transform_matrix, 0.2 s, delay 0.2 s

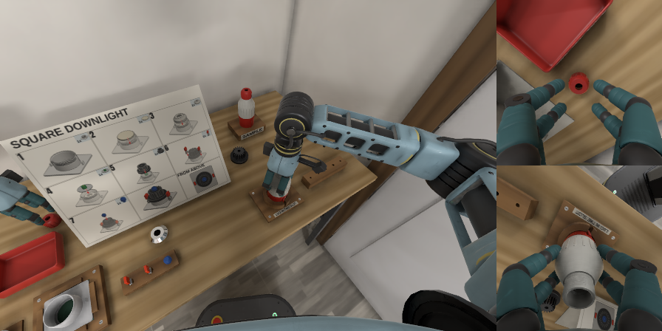R 420 -121 854, 0 0 -100, -84 55 0, 43, tips 19 -30 130, 19 30 131, -19 29 131, -19 -29 131. L 406 517 824, 0 0 -100, 33 94 0, 35, tips 18 26 131, 19 -26 131, -19 -26 131, -19 26 131. Base. Head -6 53. Camera 127 -6 1323, 60 -6 -80, -10 -99 0
right matrix: -0.550 -0.835 0.003 0.420 -0.835 0.550 0.003 -0.121 -0.004 -0.001 -1.000 0.854; gripper: 0.043; thumb: 0.019 -0.030 0.130; index: 0.019 0.030 0.131; middle: -0.019 0.029 0.131; ring: -0.019 -0.029 0.131
left matrix: -0.944 0.329 -0.001 0.406 0.329 0.944 0.001 0.517 0.002 0.000 -1.000 0.824; gripper: 0.035; thumb: 0.018 0.026 0.131; index: 0.019 -0.026 0.131; middle: -0.019 -0.026 0.131; ring: -0.019 0.026 0.131
base: 0.000 0.000 0.000
head: -0.100 0.919

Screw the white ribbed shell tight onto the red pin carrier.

right matrix: -0.770 -0.638 0.003 0.420 -0.638 0.770 0.001 -0.121 -0.003 -0.001 -1.000 0.854; gripper: 0.028; thumb: 0.018 -0.014 0.126; index: 0.019 0.004 0.123; middle: -0.019 0.006 0.124; ring: -0.019 -0.005 0.124
left matrix: -0.944 0.329 -0.002 0.406 0.329 0.944 0.002 0.517 0.002 0.001 -1.000 0.824; index: 0.019 -0.025 0.131
